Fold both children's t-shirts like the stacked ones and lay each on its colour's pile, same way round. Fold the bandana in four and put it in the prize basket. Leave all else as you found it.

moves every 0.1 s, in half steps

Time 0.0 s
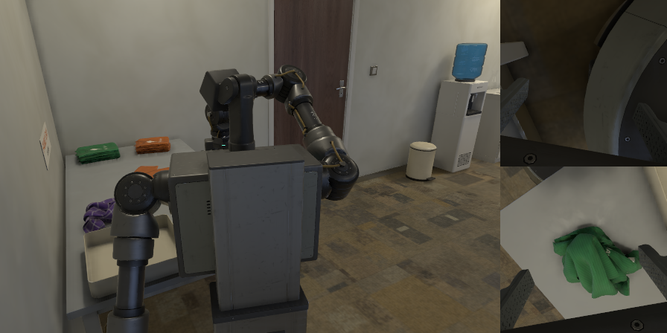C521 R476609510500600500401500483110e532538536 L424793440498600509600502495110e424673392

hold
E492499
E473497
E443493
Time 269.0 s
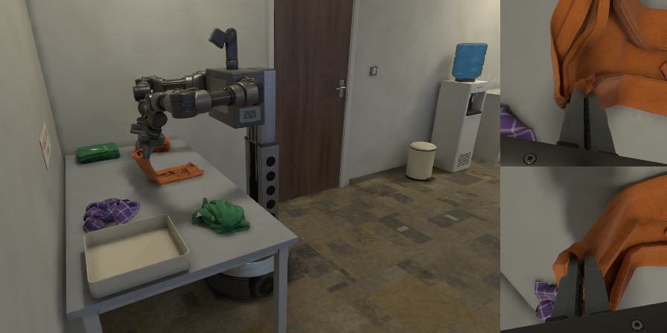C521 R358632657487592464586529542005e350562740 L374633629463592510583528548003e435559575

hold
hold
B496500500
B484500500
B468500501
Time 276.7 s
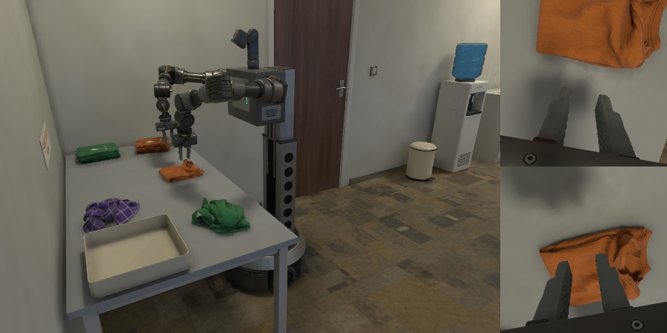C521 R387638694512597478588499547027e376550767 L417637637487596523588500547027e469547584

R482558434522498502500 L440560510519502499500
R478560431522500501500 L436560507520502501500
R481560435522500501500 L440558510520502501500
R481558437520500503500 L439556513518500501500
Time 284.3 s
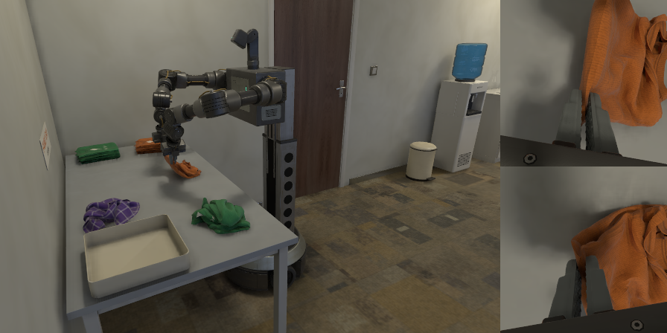C521 R386644674501600501588499547007e385553729 L401644647480589541589498546007e464562587

R515438508497500505500e502432515 L516438508497498505500e516456485
R518438509497500505500 L516436508499498506500e518458486
R518436511499500506500 L516436508499498506500e517458488
R516436510499500506500 L516436510497500505500
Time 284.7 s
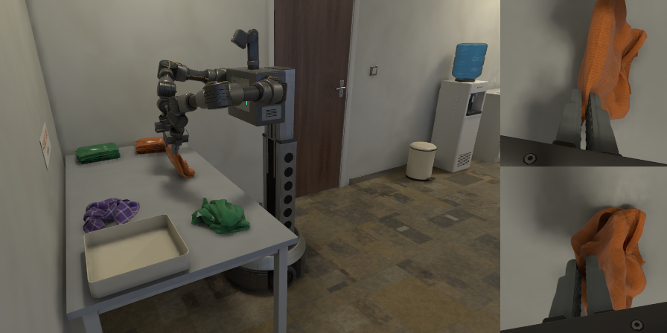C521 R389633675497600499588503547007e385541733 L404633648476589540588502548007e468554584

R516436510497500505500e511438515 L516438510497500505500
R516436510e515432516 L516436510497498505500
R518436511497500505500e515436516 L518436509497498505500
R515438508499500506500 L516436508497498505500
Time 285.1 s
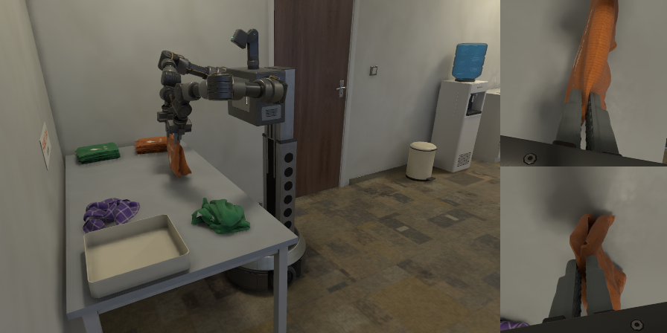C521 R392620677494600497588507547007e388529736 L407620650472589537587507548007e471545583

R503434503498500508500 L501434502498498508500
R489430495499500510500e528440505 L489430495498498510500
R484430492499500512500e537430499 L482430491498498510500
R482428489499500514500e540432498 L482428491499498512500
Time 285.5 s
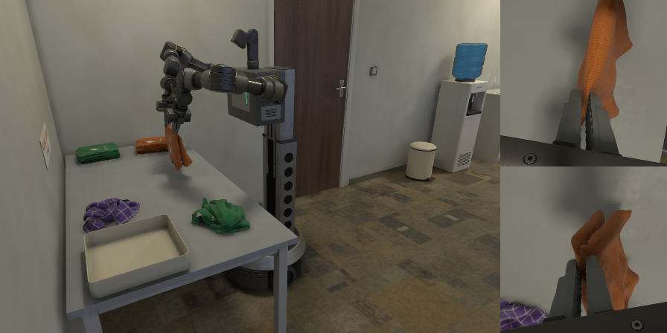C521 R391605677486599496587514547007e393517737 L405605649466587535586514549007e473538583

R482426489499500514500 L482428489499498512500
R482430489499500512500 L484432490497498512500
R487456493500500508500 L487454495498498508500
R494482499
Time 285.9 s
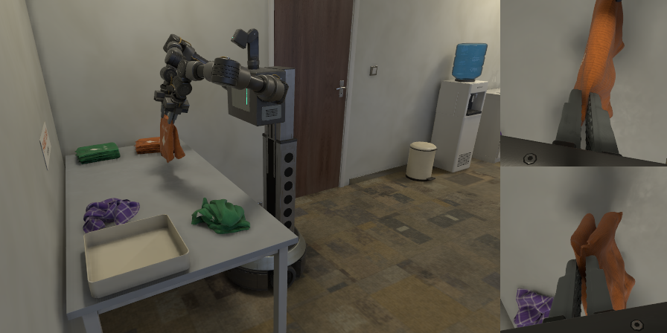C521 R388594675479598495586521547007e398509737 L403594648460585534584520550007e476531583

hold
hold
L500500500
hold
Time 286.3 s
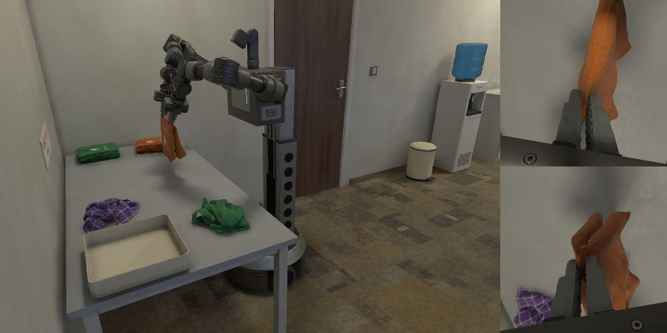C521 R388594675479598495586521547007e398508737 L402594648460585534584520550007e476531583

hold
hold
hold
hold
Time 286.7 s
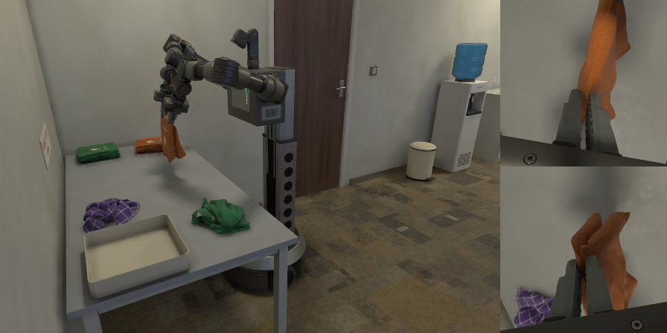C521 R388594675479598495586521547007e398508737 L402594648460585534584520550007e476531583

hold
hold
hold
hold
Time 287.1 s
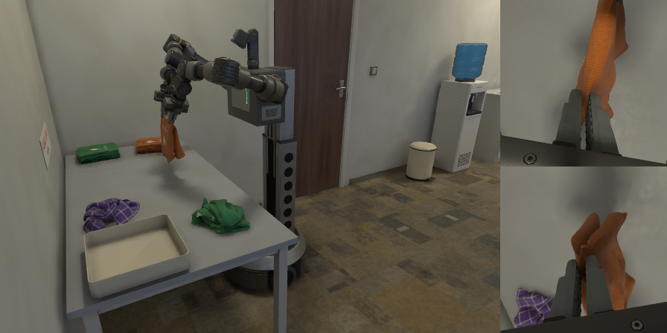C521 R388594675479598495586521547007e398508737 L403594648460585534584520550007e476531583

hold
hold
hold
hold
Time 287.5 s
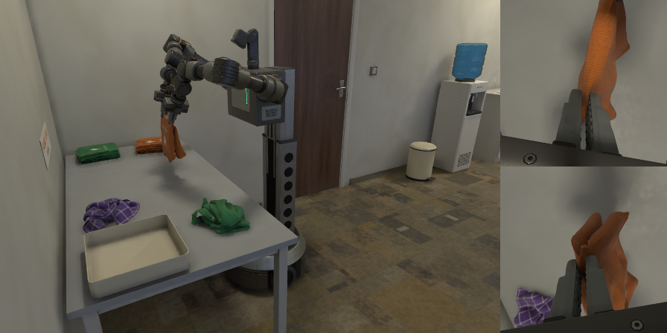C521 R388594675479598495586521547007e398508737 L403594648460585534584520550007e476531583

hold
hold
hold
hold
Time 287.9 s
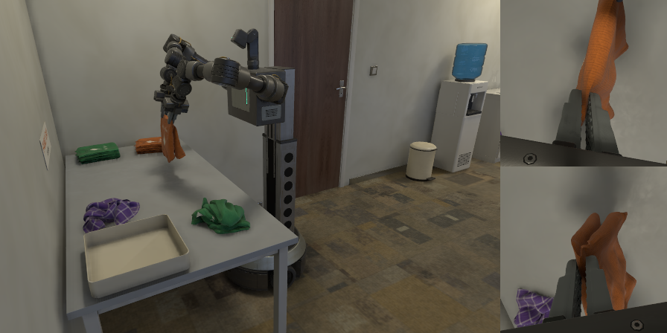C521 R388594675479598495586521547007e398508737 L402594648460585534584520550007e476531583

hold
hold
hold
hold
hold
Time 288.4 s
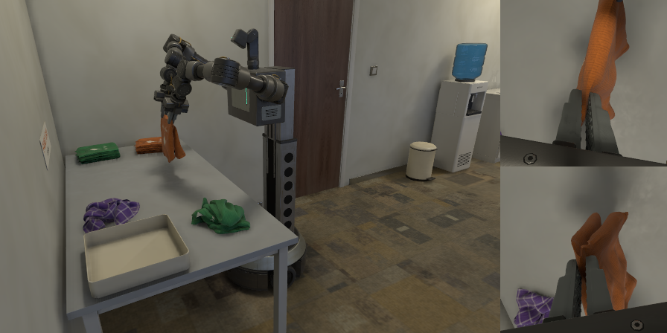C521 R388594675479598495586521547007e398508737 L403594648460585534584520550007e476531583

hold
hold
B501500500
B509500500
B523500499
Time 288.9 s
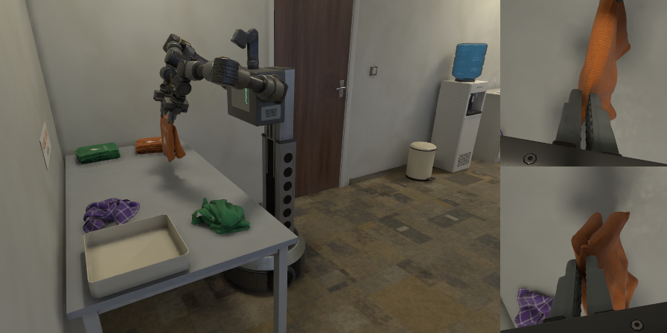C521 R387593675479598495586521547007e397508737 L401594647459585534584520550007e475531582

B534500499
B535500499
B523500499
B509500497
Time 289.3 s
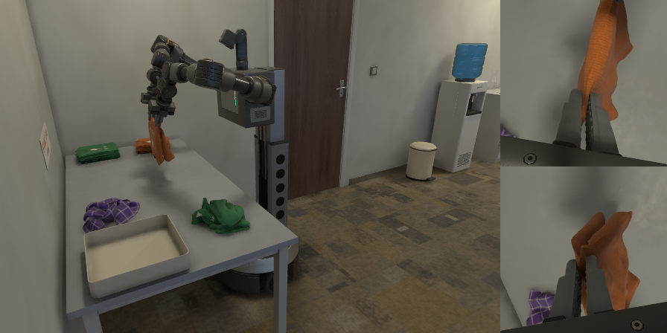C521 R374595668480598496586520547007e386509731 L388596641461585535584519550007e464531577

B500500488
B498500476
B499500462
L500498508 B499500450
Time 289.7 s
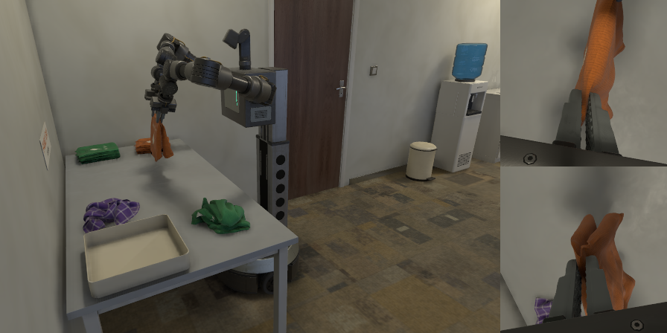C521 R376593678478597496588521541007e388508739 L388593649461585537587521545007e456531579

R482510499 B500500439
B501500430
L492504499 B501500426
B500500422
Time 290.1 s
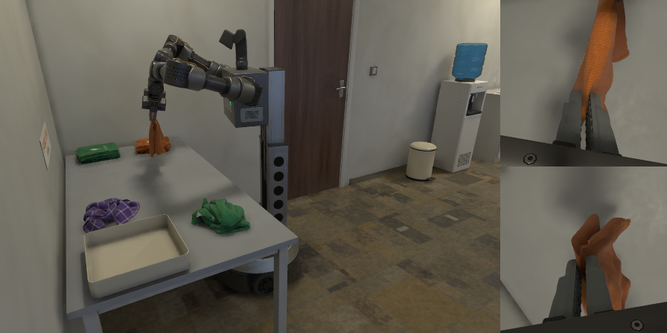C521 R367595706479598502596520521007e394509760 L373595676471585544595519525007e430531591

B499500420
L506496504 B500500421
B500500422
L495502497 B500500429
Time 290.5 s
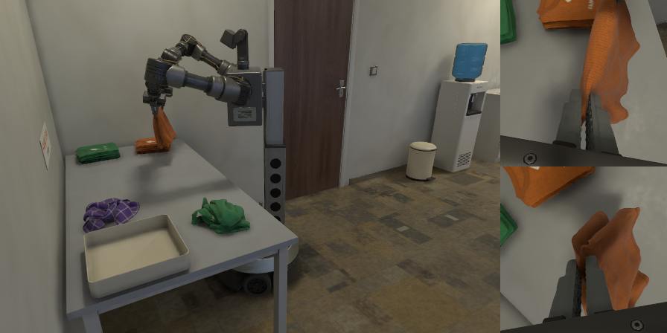C521 R370594734479598505598521501007e408508784 L370594704480585549598520505007e404531612

B500500438
B500500447
B500500458
L500500496 B500500469
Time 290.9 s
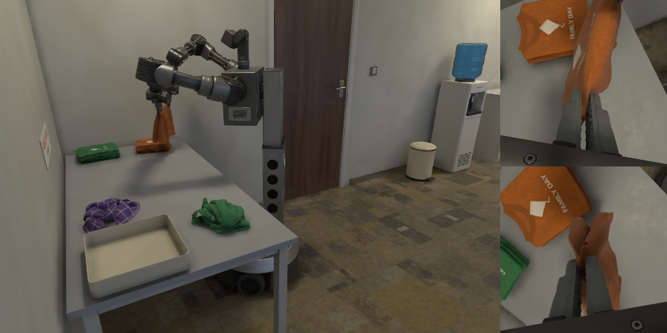C521 R375594757480598509597521485007e420508799 L370594727489585551597520489007e389531629

R498500494 B500500482
L498500495
hold
hold
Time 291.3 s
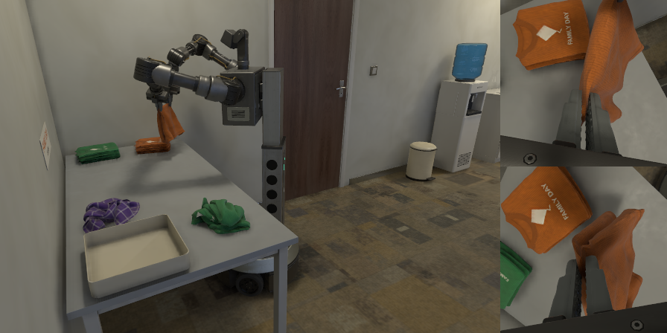C521 R376594759481598509596521483007e423508801 L370594729490585552597520487007e387531632

hold
hold
hold
R500500500
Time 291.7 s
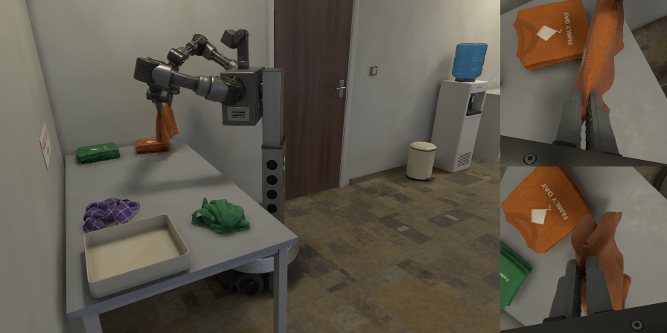C521 R376594759481598509596521483007e422508801 L370594729490585552597520487007e387531632

hold
hold
hold
hold
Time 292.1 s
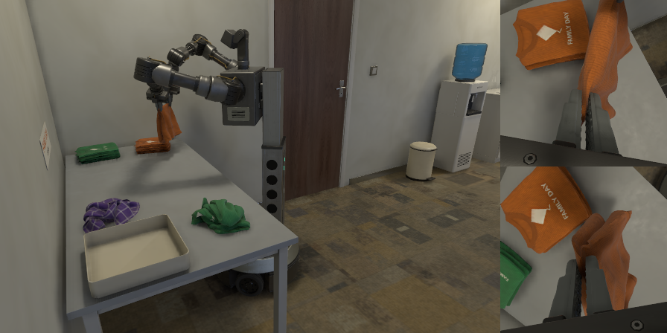C521 R376594759481598509596521483007e422508801 L370594729490585552597520487007e387531632

hold
hold
hold
hold
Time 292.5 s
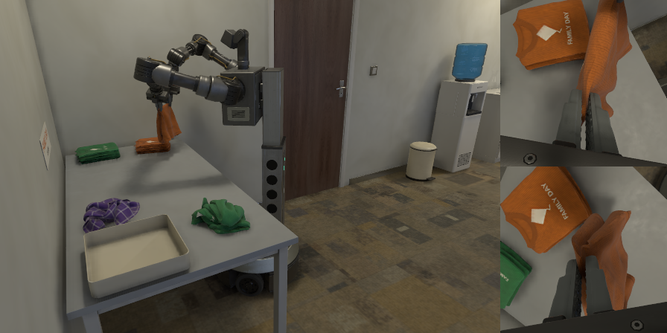C521 R376594759481598509596521483007e422508801 L370594729490585552597520487007e387531632

hold
hold
hold
hold
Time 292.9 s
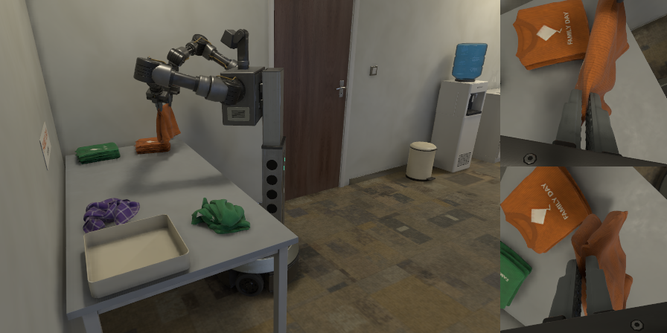C521 R376594759481598509596521483007e422508801 L370594729490585552597520487007e387531632

hold
hold
hold
hold
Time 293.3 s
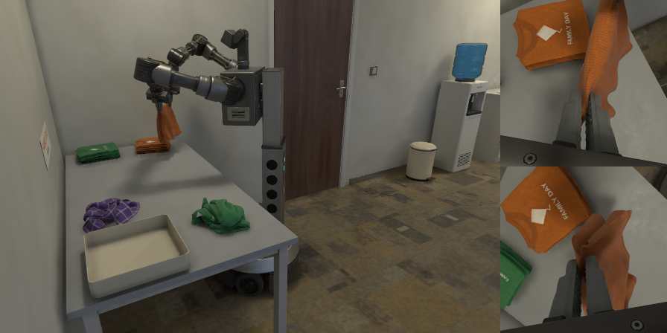C521 R376594759481598509596521483007e422508801 L370594729490585552597520487007e387531632

hold
hold
hold
hold
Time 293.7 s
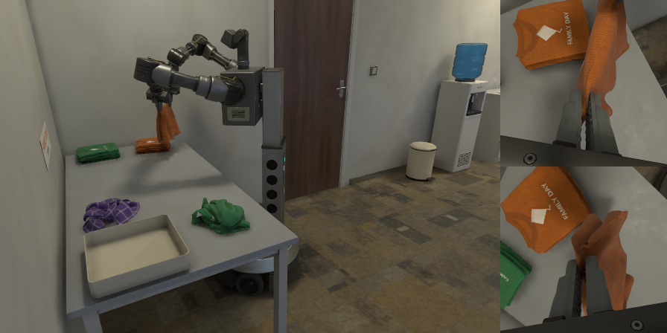C521 R376594759481598509596521483007e422508801 L370594729490585552597520487007e387531632

R476500509500496504500 L480500509500494504500
R450500521502492508500 L458500519502490508500
R434502528503490512500 L444502528501486511500
R432502529503488512500 L444504528501486511500
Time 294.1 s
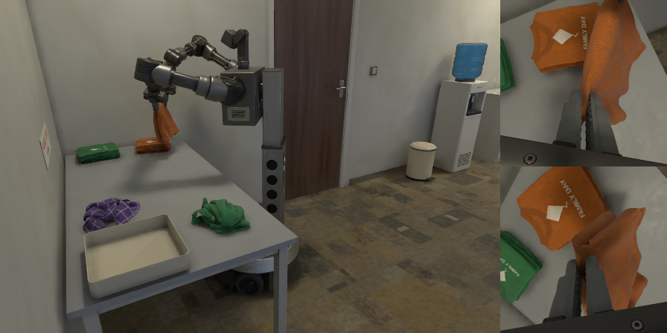C521 R366594763475596509596526488007e422510801 L362595732482584551597525494007e386532635

R433502526501488513500 L446502527503486512500
R435500525501490513500 L447500524503486512500
R435500525503490512500 L447498524503486512500
R435500525503490512500e494510496 L446500527503486512500e495500533
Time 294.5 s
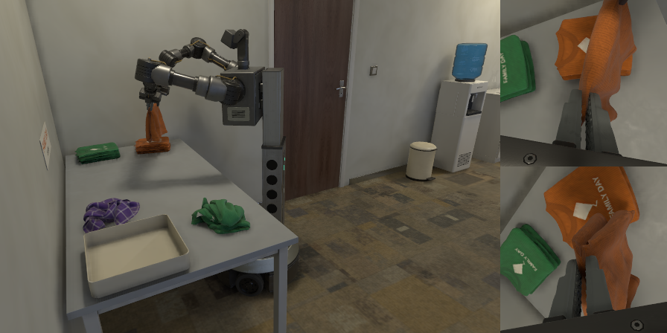C521 R353594768467594509594533496007e420513802 L352595738471581551595532503007e384533642

R433502526504488514500 L446502527504486514500
R433500526504490514500 L444500528504486514500
R433500526504490514500 L445500525506486513500
R435500525504490514500 L445500525505488511500
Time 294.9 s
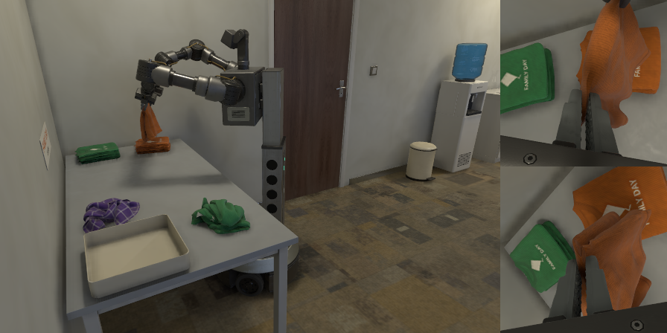C521 R340595773459591508591541504007e418516801 L341595743460577550591539513007e383534648

R435502525504490514500 L445502525505488511500
R434500528504490514500 L446500527506488513500
R434502528506490513500 L446500527506486513500
R433502526506490513500 L446500527506486513500e497512537
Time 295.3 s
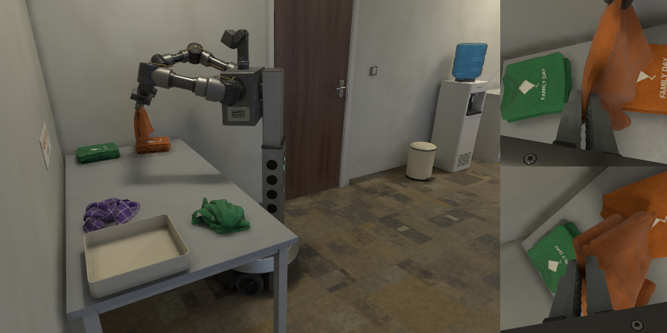C521 R327595779451587508587548512007e415521801 L330595748450572549587545522007e382537655

R434500524506490513500 L446500527506486513500e499512536
R435500525504490514500 L445502525506488513500e499514536
R434500528506490513500 L446500527508488512500e499518536
R433502526506490513500e479548488 L445498525508488514500e499520536
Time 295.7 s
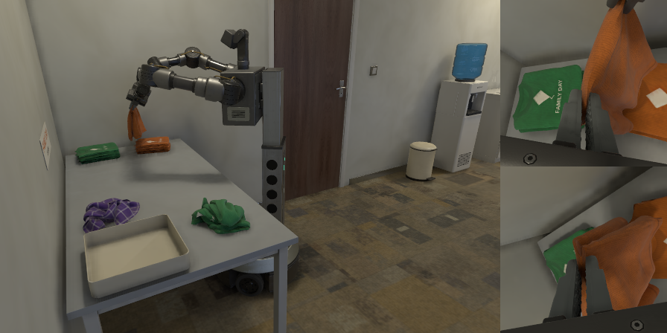C521 R314595784444583508582554519007e412527798 L319596754441566547581550531007e382540662

R433500526506490513500e478556481 L447500524508488514500e497522537
R439502526506492513500e477558480 L449502523508488512500
R459500516504494509500e487534482 L467500515506492508500
Re494514492
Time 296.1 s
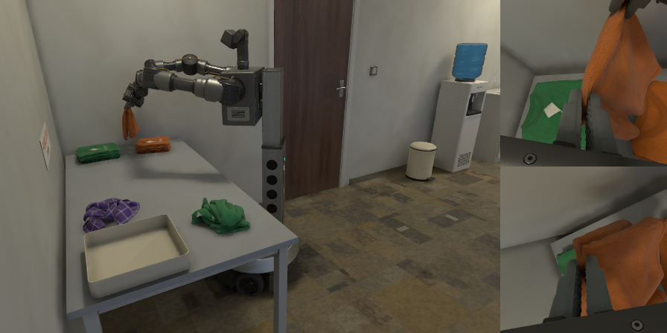C521 R304596788439579507578558525007e408537794 L311596758434560546575554538007e382544669

L501498497
hold
hold
hold
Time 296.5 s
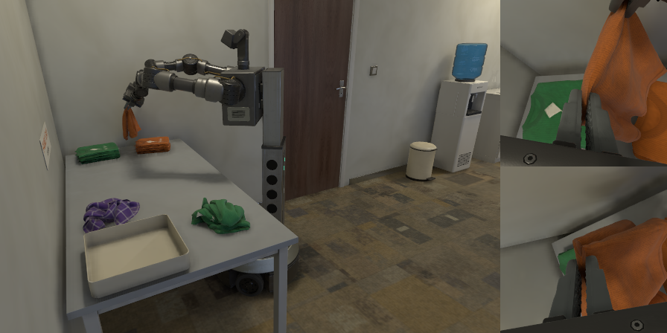C521 R304596788438578507577558525007e408537794 L311596757434559546575554538006e382544669

hold
hold
hold
hold
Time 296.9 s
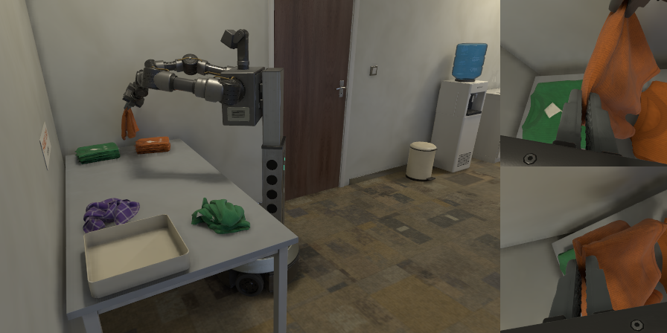C521 R304596788438578507577558525007e408537794 L311596757434559546575554538007e382544669

hold
hold
hold
L500498500
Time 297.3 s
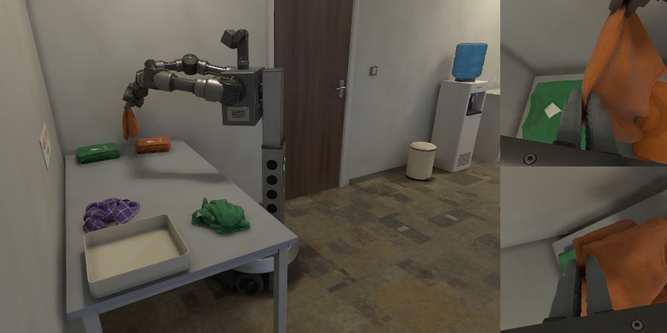C521 R304596788438578507577558525007e408537794 L311596757434559546575554538006e382544669

R500498500
hold
hold
hold
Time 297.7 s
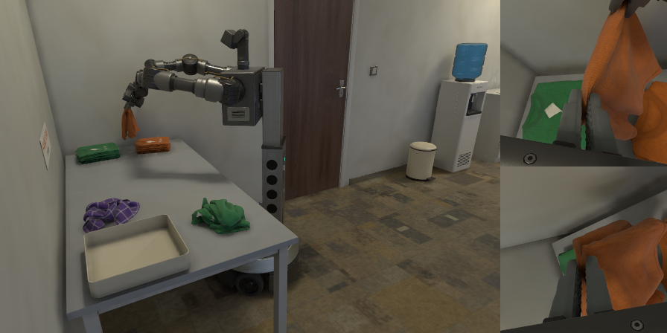C521 R304596788438578507577558525007e408537794 L311596757434559546575554538006e382544669

hold
hold
hold
hold
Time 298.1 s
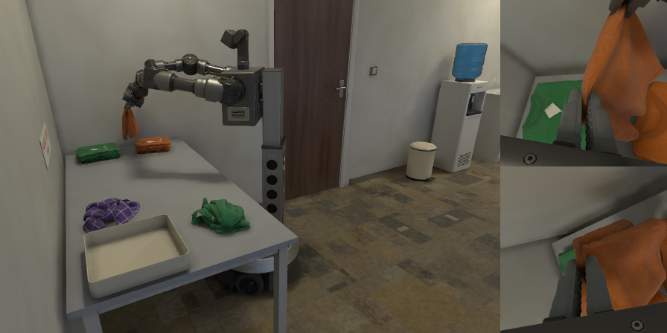C521 R304596788438578507577558525007e408537794 L311596757434559546575554538006e382544669

hold
hold
hold
hold
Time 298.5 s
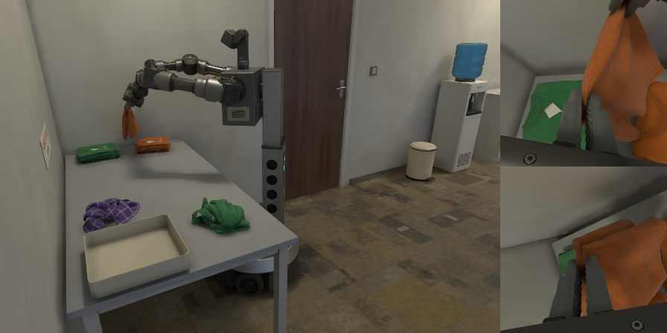C521 R304596788438578507577558525007e408537794 L311596758434559546575554538006e382544669

hold
hold
hold
hold
hold
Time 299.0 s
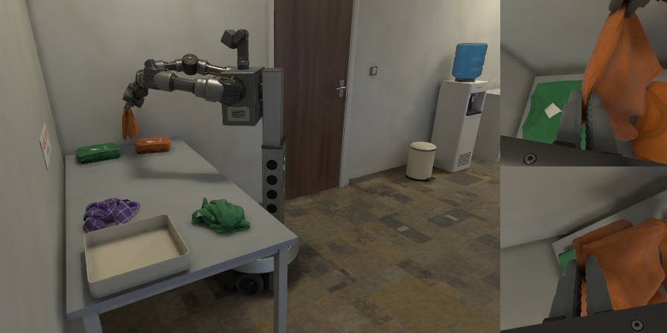C521 R304596788438578507577558525007e408537794 L311596758434559546575554538006e382544669

R499520503 L500518500
R499540503 L500538500
R499554503 L500554500500498500500
R499550503 L500550500
